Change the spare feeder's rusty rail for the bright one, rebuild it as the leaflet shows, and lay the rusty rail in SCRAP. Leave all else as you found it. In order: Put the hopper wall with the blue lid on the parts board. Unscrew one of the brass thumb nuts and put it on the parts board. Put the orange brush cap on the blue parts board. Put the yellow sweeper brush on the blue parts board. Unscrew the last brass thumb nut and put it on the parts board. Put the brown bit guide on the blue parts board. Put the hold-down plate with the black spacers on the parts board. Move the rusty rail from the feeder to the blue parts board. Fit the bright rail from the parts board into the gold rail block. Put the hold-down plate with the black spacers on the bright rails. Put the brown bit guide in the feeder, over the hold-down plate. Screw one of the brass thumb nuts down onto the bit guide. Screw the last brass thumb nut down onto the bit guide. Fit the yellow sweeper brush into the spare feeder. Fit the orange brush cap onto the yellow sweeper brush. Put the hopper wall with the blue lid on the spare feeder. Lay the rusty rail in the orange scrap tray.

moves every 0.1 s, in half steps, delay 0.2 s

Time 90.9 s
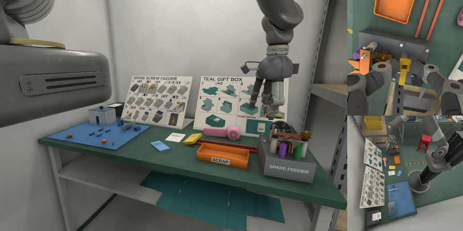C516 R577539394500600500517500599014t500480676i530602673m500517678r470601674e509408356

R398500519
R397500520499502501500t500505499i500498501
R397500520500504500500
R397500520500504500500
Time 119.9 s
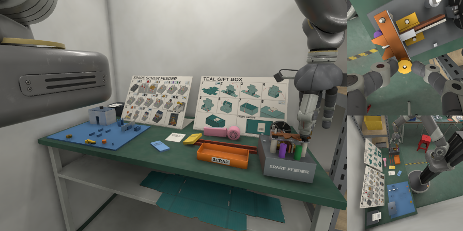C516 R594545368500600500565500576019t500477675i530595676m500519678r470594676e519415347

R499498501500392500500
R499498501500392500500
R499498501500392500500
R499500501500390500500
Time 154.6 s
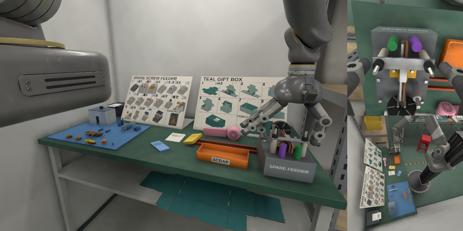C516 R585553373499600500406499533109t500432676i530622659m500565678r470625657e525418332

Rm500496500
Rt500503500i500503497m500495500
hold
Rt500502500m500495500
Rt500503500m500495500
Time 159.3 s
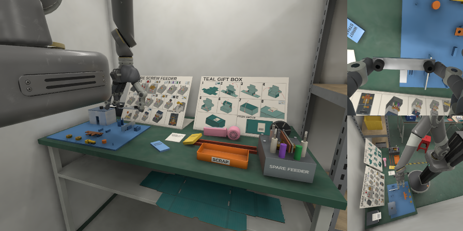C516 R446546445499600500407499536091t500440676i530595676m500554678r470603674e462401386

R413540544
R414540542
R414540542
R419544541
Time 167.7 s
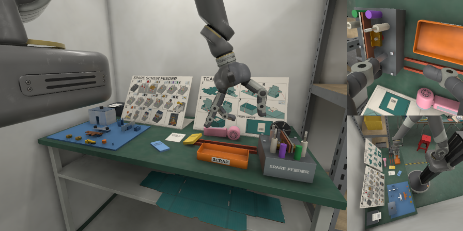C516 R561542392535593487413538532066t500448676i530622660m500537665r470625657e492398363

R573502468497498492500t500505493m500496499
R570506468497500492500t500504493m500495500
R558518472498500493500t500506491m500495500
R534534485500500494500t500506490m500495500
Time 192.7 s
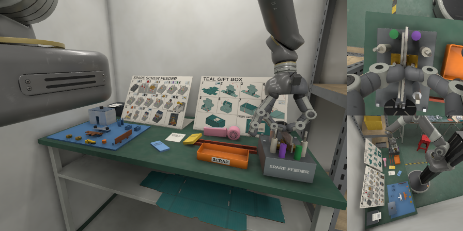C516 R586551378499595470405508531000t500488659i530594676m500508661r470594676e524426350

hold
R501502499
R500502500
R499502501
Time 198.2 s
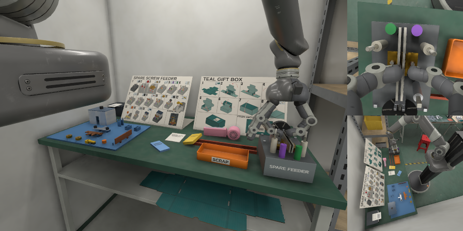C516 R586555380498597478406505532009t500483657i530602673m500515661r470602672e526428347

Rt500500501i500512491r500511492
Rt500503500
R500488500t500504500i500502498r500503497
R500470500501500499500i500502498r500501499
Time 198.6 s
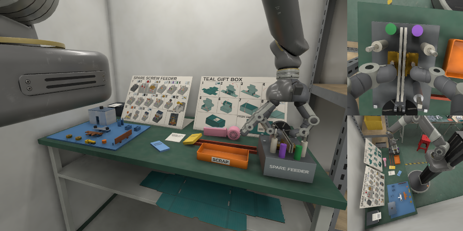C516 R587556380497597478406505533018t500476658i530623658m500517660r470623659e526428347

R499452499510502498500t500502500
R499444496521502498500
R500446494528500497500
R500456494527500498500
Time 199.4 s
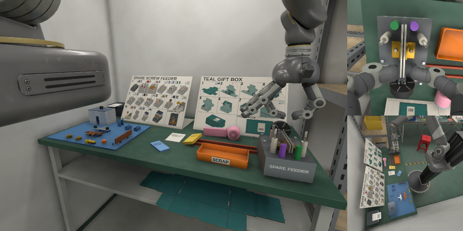C516 R586540379501600499406501534014t500480658i530622659m500517660r470625657e522413331

hold
Rt500498503i500504496m500503503
Rt500483514m500518513
Rt500459522m500545521
Rt500440517m500560516
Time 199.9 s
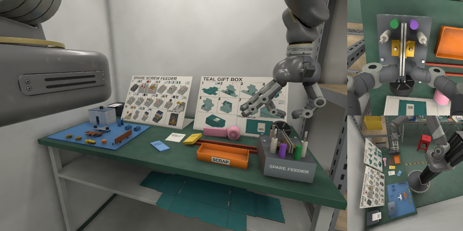C516 R587540379500600500406500534017t500479659i530622659m500519662r470625657e522414331

Rt500446507m500554505
Rt500461497m500533497
Rt500480495
hold
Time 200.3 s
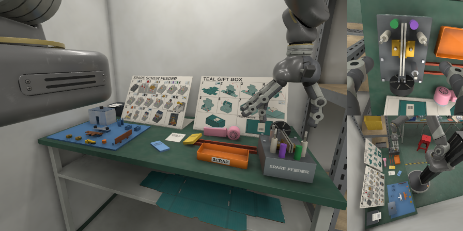C516 R587540379500600500406500534137t500421680i530622659m500581681r470625657e522414331

hold
R482492507t500506499i500502498m500492500
R461484518t500511500m500488500
R434486531t500511499e476470505
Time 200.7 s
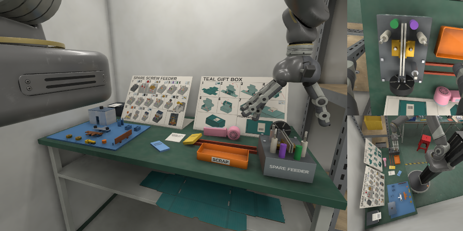C516 R586540379500600500406500534152t500409676i530622659m500589678r470625657e521413331

R413496541t500510499i500503497m500490499
R403500545t500507499m500490499
R400500548t500506500m500489500
R399500547t500506500m500495500
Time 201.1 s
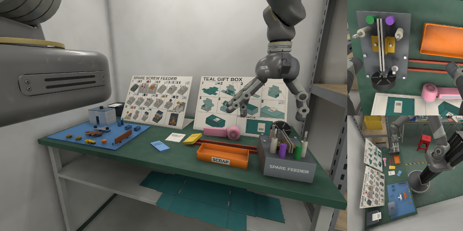C516 R573538385501600500406501534132t500421676i530621660m500576678r470625657e516407333

R400500545t500507500m500496500
R403498545t500498500m500495500
R402500544t500504501i500501499m500484500r500495504
R400500545t500502500i500504496m500500501r500500499
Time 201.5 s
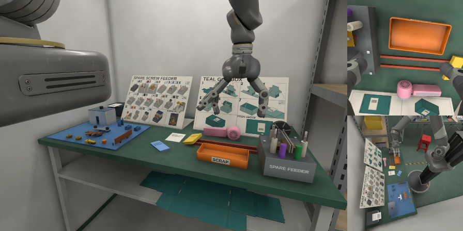C516 R548538398501600500406501534114t500429676i530620661m500566678r470625657e506399341

R402500547501502501500t500502500m500501500r500501499
R400500545t500503499i500505496m500508500
R400500545
R400500545i500505496
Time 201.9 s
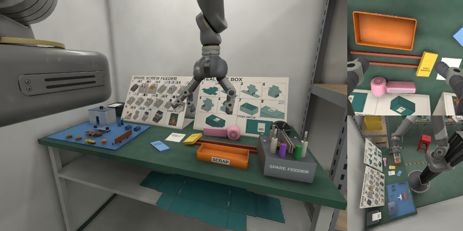C516 R529538407501600500406501535108t500430677i530620662m500562679r470623658e500395347

R402498547
R400500545
R400500545
R400500545i500502498
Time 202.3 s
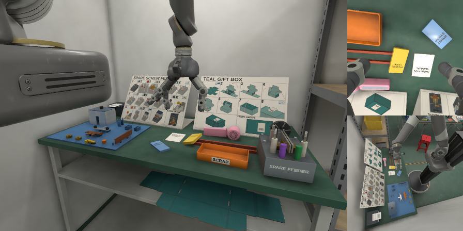C516 R507538417501600500406501535110t500432676i530624658m500565678r470625656e491393355

R402500547
R402500547
R400502545
R402506544
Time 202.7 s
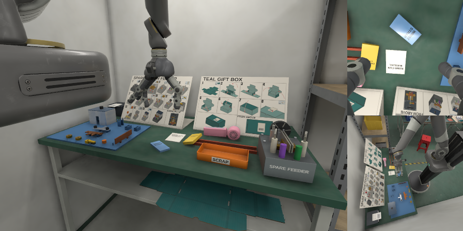C516 R482538429501600500406501535110t500432676i530623659m500565678r470625656e481393367

R405512544
R409524542
R410536541500500503500
R412544542
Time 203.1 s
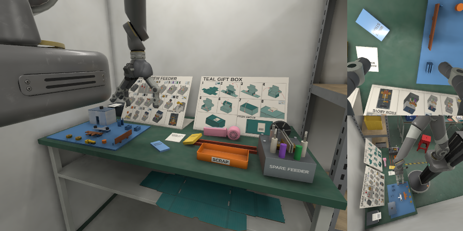C516 R460540440500600500406501535110t500432676i530623659m500565678r470625656e472397378

R412548542e464546560
R412548540e461548557
R412548540
R413550541503502500500
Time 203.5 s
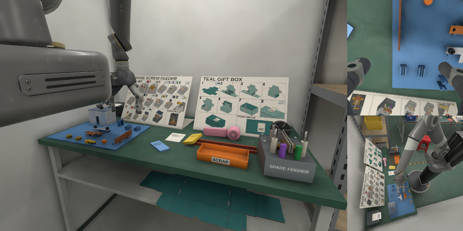C516 R443549448500600499406500535110t500432676i530623659m500565678r470625656e466405388

R413550541
R414546540503500503500
R423542537
R442534528
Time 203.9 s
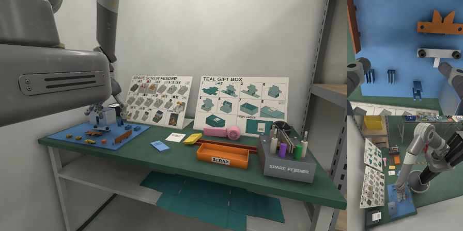C516 R423560457500600499407500536110t500432676i530623659m500565678r470625656e455417400

R461522518
R480510509
hold
hold
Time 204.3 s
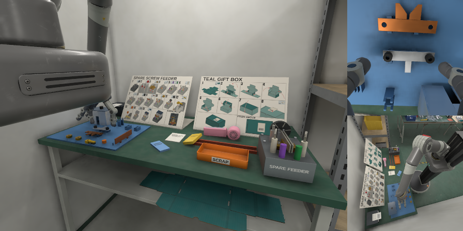C516 R409568464499600500407499536110t500432676i530623659m500565678r470625656e446426407

hold
R499516501
R497534503
R499534501
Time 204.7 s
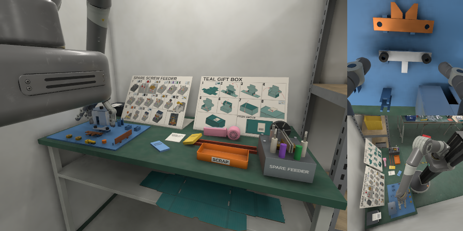C516 R409568464499600500407499536110t500432676i530623659m500565678r470625656e446427407

R500524500
R500510500
R500504500
hold
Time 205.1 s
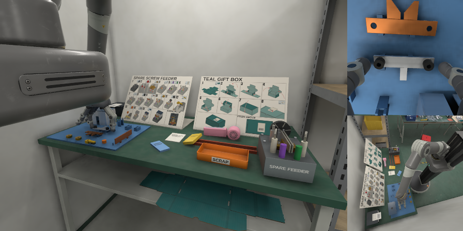C516 R408575464499600500407499536110t500432676i530623659m500565678r470625656e445432409

hold
Rt500504500i500502498m500497500
Rt500505500m500496500
hold
Rt500503500m500496500
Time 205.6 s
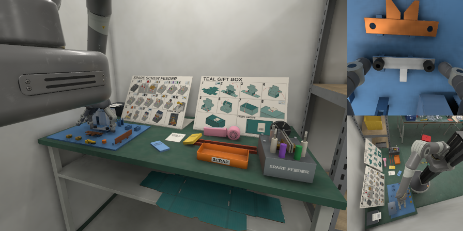C516 R408575465499600500407499536107t500434676i530623659m500564678r470625656e445432409

Rt500502500m500496500
Rt500502500m500496500
Rt500503500m500496500
Rt500504500m500496500
Rm500496500
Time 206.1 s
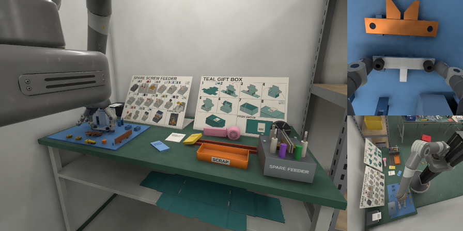C516 R408575465499600500407499536097t500438676i530622659m500558678r470625656e445432409

Rt500504500m500495500
Rt500501500m500497500r500499501
Rt500504501i500500499m500492500r500495504
Rt500507500i500496504m500488499r500493506
Ri500492506m500488499r500493506
R500498500t500509500i500492506m500487499r500492506
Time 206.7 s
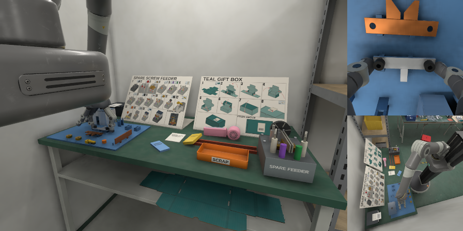C516 R408575465499600500407499536092t500440676i530619662m500555678r470621660e445432409

R500486500i500492506r500492506
R500472500i500492505r500492506
R501456499499500499500i500493505r500492505
R510444496t500509500i500496503r500492505
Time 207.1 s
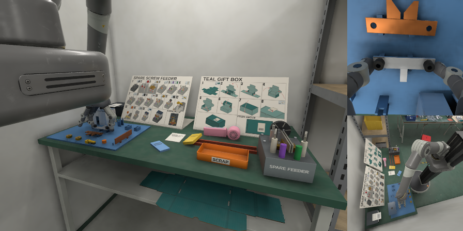C516 R408573465499600500407499536091t500440676i530611668m500554678r470613666e445431409

R532442484499500499500i500496502r500492505
R558446472i500501499r500492505
R577452461r500492504
R588458458
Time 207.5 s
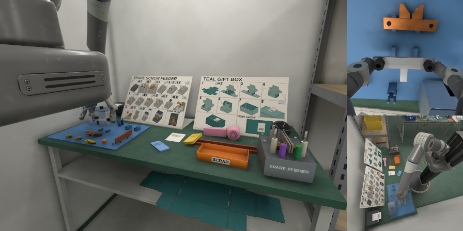C516 R413562462500600500407500536091t500440676i530604673m500554678r470604672e447422404

R590462456
R590462456499500499500r500497501
R590460456
R590460456
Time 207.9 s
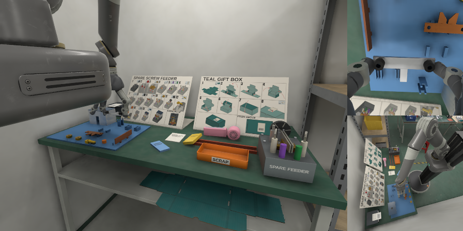C516 R435551451500600501407500536091t500440676i530603674m500554678r470597675e461407392

R591464455
R593470456
R593476456
R594482455
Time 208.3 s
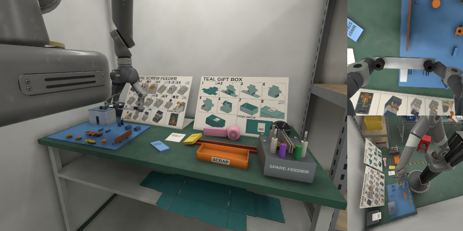C516 R455543441500600500407500536091t500440676i530603674m500554678r470595676e471398379

R595490453
R595496453500498500500
R597498455
R598498453499500499500e545498457
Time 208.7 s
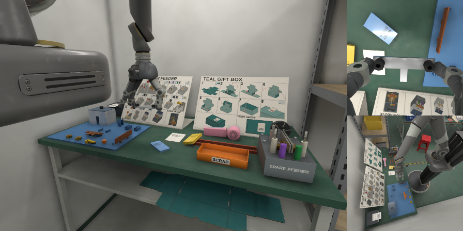C516 R473540432500600500406500535091t500440676i530603674m500554678r470595676e478394371

R597498452
R595498453
R595498453
R597498452
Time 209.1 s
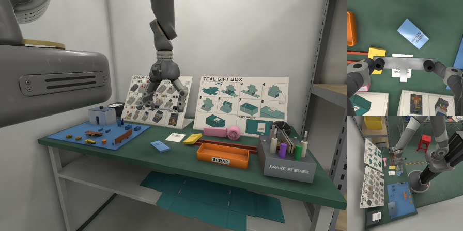C516 R498540420500600500406500535091t500440676i530603674m500554678r470595676e489393358

R598498453
R597498455
R595498453
R595496453
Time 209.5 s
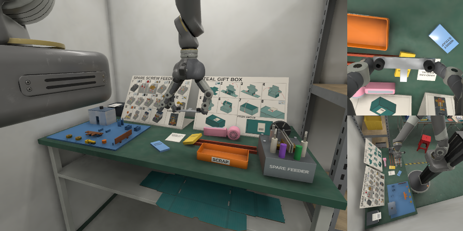C516 R519540409500600500406500535091t500440676i530603674m500554678r470595676e497394349

R597498452
R598498453
R597498452
R595498453
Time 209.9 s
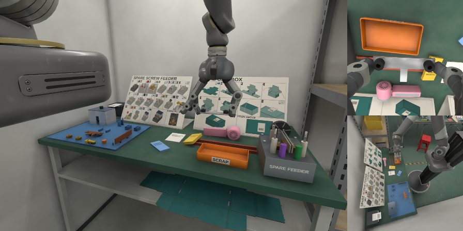C516 R541539398500600500406500535091t500440676i530603674m500554678r470595676e505398341

R595498453
R597498452
R597498452
R594500455500498500500
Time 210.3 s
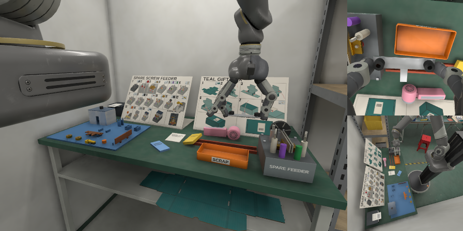C516 R562538387500600500406500535091t500440676i530603674m500554678r470595676e512403334

R584502459
R572504466
R553504474
R535502484
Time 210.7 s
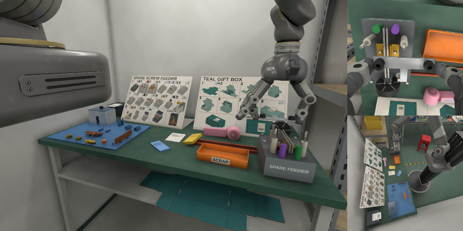C516 R581539378499600500406499534091t500440676i530603674m500554678r470595676e519410329

R517500491
R506498497500500497500
hold
hold
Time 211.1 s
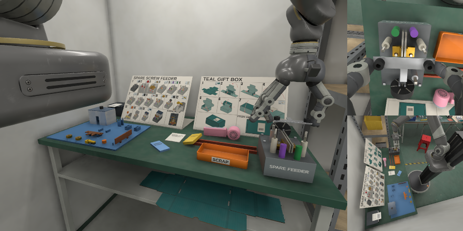C516 R586539375500600500406500534091t500440676i530603674m500554678r470595676e521412328

R499500501
hold
hold
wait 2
R497512492
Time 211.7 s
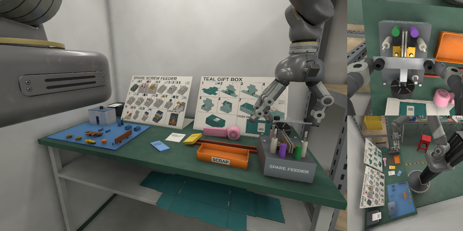C516 R586539375500600500406500534091t500440676i530603674m500554678r470595676e521412328

R496524485500502503500
R497524489
R500518497
R499512501
R500508500
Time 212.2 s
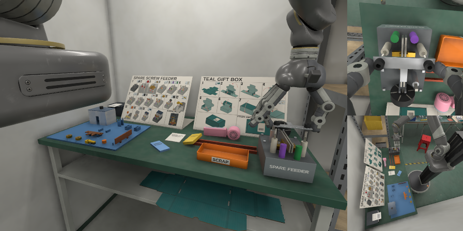C516 R585543373499600500406499535091t500440676i530603674m500554678r470595676e522414327

R501508499
R500510500
R499512501
R500514500
